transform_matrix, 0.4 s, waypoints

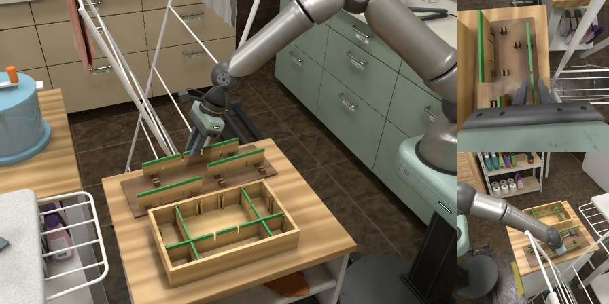R 648 -290 62, 45 2 -89, 4 -100 0, 22. Camera 916 617 787, -30 -73 -61, -93 38 0
matrix: 0.891 0.043 0.453 0.648 0.038 -0.999 0.022 -0.290 0.453 -0.002 -0.891 0.062; gripper: 0.022

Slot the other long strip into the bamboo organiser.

matrix: 0.890 0.044 0.454 0.647 0.038 -0.999 0.021 -0.290 0.454 -0.001 -0.891 0.048
